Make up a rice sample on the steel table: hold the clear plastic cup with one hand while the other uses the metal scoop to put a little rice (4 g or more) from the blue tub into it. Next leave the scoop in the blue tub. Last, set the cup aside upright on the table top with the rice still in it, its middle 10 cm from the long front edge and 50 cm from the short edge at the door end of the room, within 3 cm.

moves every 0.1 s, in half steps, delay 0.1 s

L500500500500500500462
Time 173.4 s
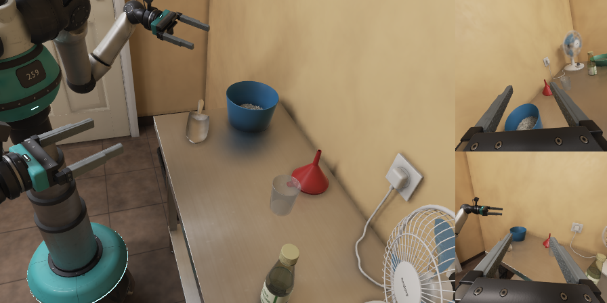C542 R453606371569507572572504431080e351632335 L492614496588507454453527416080e398656496

R511502504500502500500 L501498494503504503500
R529504510500504502500 L505494487510510508500
R553506519498506502500 L508490481516518514500
R572510526498508502500 L511486478519522516500
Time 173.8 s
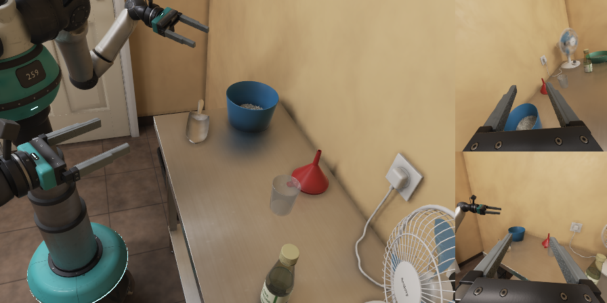C542 R459607373571508570570504429080e356632335 L493613493584515448446529421053e400653504

R584512528495512503500 L512486474521524517500
R592514530495512503500 L510484473523526517500
R593512532497512503500 L508484473523526517500
R593514532497514503500 L509484475523526517500
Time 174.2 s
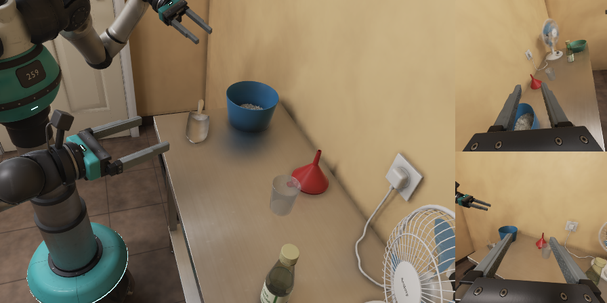C542 R478610379576511565565503424080e372633335 L495609488570534438429533438042e411642521

R593514532495514503500 L509486475521526517500
R593514532495514503500 L507484475521524517500
R594512530495514503500 L507484477523524517500
R592512530497514503500 L507484477523526517500
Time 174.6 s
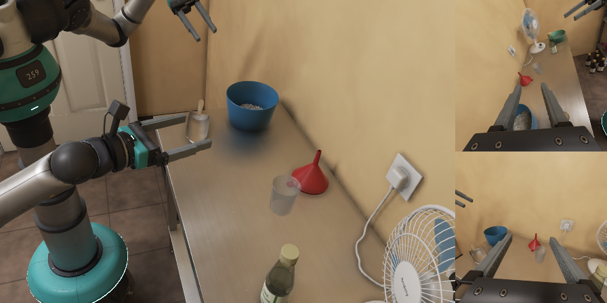C542 R498612386581515557557502418080e390633340 L497606482553553434415532458042e423626531

R592514530497512503500 L509484477521526517500
R594514530495512503500 L508482479521524517500
R595514532495514503500 L507480479521524517500
R593512532497514503500 L507482479523526517500
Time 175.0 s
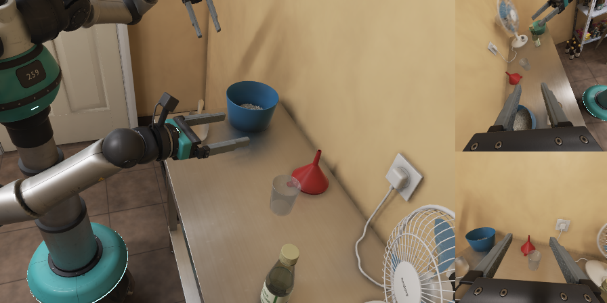C542 R518615393585518549550501413080e406630350 L498602478532570436405525480042e435608535

R588508529497514503500e568490574 L508482479521526517500
R584502528496512501500e563492587 L508482479521524517500
R566500526498510502500e550486572 L506484483519520514500
R547496518498508502500e534484550 L505488487514516511500
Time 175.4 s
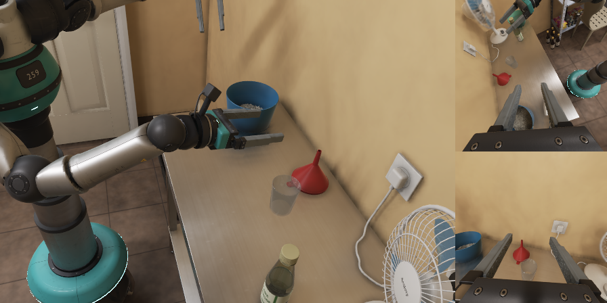C542 R536616399588520542543500410080e420627365 L500599473512582444401515501042e445589534

R527498508e520490531 L502492492509510508500
L500496498503504503500
R502500500
hold
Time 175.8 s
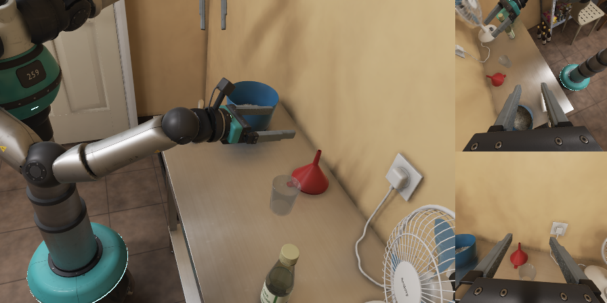C542 R539615400589521540541500409080e422626369 L500598472507585447401511506042e447584532

R500500500
R500502500 L502502500
R500510500e500510502 L500510500e500508500
R500518500e500520500 L500520500e500518500
R500528500e500530500 L500528500e500528500
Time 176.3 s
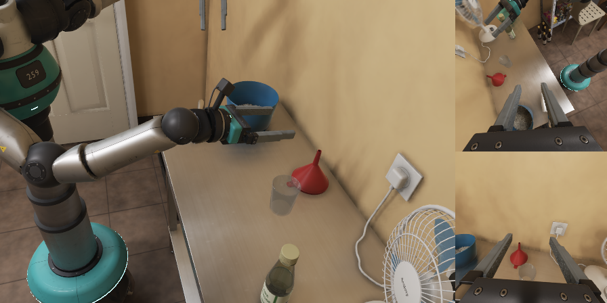C542 R539617400589521540541500409080e422628369 L500599472507585447401512506042e447586532

R500534500e500536500 L500534500e500534500
R500544500e500540500 L500542500e500540500
R500550500e498544502 L500550500e498546502
R500548500e498544502 L500550500e498546502
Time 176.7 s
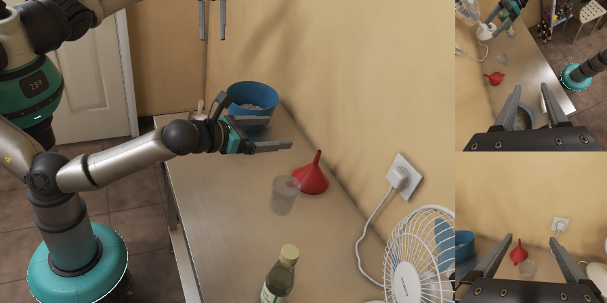C542 R539625400589521540541500409080e422637370 L500608472507585447401512506042e447595532

R500542500e500542500 L500542500e500542500
R500542500e500542500 L500540500e500542500
R500540500e500540500 L500540500e500540500
R500536500e500538500 L500538500e500538500
